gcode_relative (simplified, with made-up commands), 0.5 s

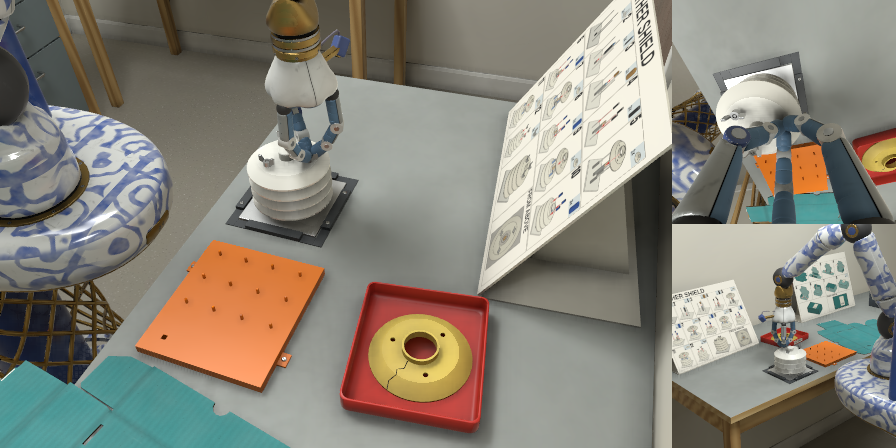R 434 147 105, 1 0 -100, 71 -70 1, 0, tips 0 -7 145, 10 1 146, -7 4 146. Base. Camera 729 -473 614, -28 67 -69, 94 34 -6

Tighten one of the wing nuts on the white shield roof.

G91 G1 X0.6 Y-0.8 Z0.0 A0.2 B0.2 C-64.7 S0.0
